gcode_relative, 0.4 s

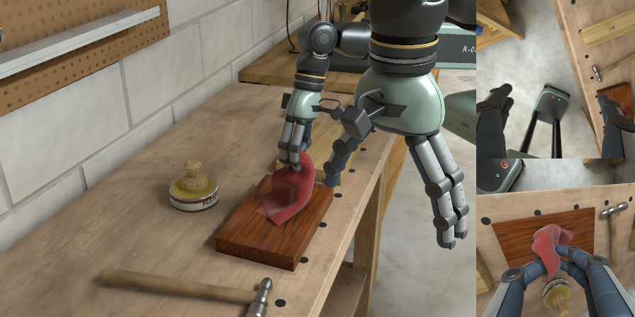R 591 -184 133, 27 16 -95, 73 61 31, 0, tips 0 -5 143, 12 7 145, -12 6 145. L 680 235 316, 0 0 -100, 37 -93 0, 126, tips 0 75 145, 12 -74 147, -12 -74 147. Camera 969 613 615, -28 -84 -47, -94 34 -5

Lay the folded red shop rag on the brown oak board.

T1 G91 G1 X3.5 Y3.8 Z0.4 A6.4 B-4.0 C13.8 S0.0
